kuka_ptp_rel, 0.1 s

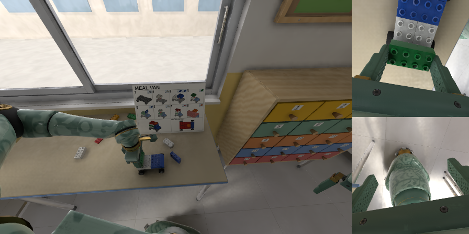R joints 107 97 -108 126 -128 110 -136, 296 -441 202, -16 1 -99, -76 -64 12, 110. L joints 82 56 -105 124 -140 86 -26, 367 232 84, 0 0 -100, -96 -27 0, 62. Torso joints 298. Base. Camera 161 16 615, 68 14 -72, 20 -98 0

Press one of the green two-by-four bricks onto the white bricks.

R: PTP_REL {A1 -0.01, A2 -0.01, A3 -0.01, A4 -0.05, A5 0.02, A6 -0.02, A7 -0.03}
L: PTP_REL {A1 -0.05, A2 -0.29, A3 0.01, A4 -0.27, A5 0.02, A6 -0.04, A7 0.05}
L: GRIP(52.4)
